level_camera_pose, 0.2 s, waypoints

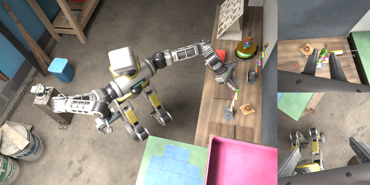R -339 1034 452, 0 100 0, -83 0 -56, 110. L 339 1061 645, 58 71 -41, -58 0 -82, 25. Base. Camera 1388, -16 84 52, 98 19 0
R415759363500600500417500444110 L585765411558571459442500418025 B500500500

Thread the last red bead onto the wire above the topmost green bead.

L579765417556571457440500420025
